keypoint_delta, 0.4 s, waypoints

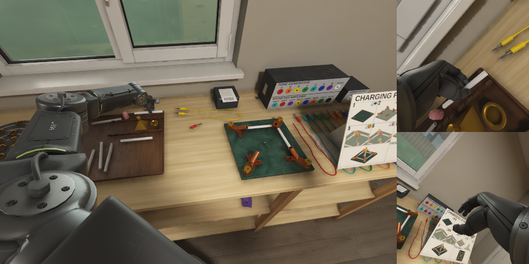R 488 258 156, 8 77 64, 10 -64 76, 28, tips 13 19 105, 20 59 105, 5 60 105, -8 34 55, -18 33 50. L -238 577 662, 0 100 1, 4 1 -100, 7, tips 13 -28 104, 20 -48 105, 5 -49 105, -8 -35 48, -18 -34 44. Base. Head 32 48. Camera 630, 0 74 67, 100 0 0

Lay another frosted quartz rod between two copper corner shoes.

R500500500500500500500500499t500500500i500499500r500500499l500500500 L637488430493501511512500493t501493498i499504499m500502498r500501501l500500500
